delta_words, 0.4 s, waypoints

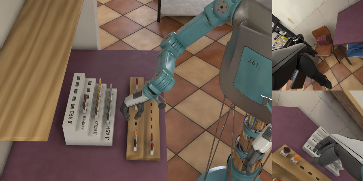R -17 1102 1051, -8 100 1, -100 -8 4, 18, tips 15 30 124, 24 63 126, 7 63 125. L 393 978 740, 0 100 0, 72 0 69, 96, tips 15 12 123, 21 -106 124, 4 -106 125. Base. Camera 1247, 0 67 74, 100 0 0

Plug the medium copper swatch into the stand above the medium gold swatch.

R right 85 down 46 near 37 ccw 1 tipright 1 close 1t500499500i500500500m500500500 L right 0 B500500500
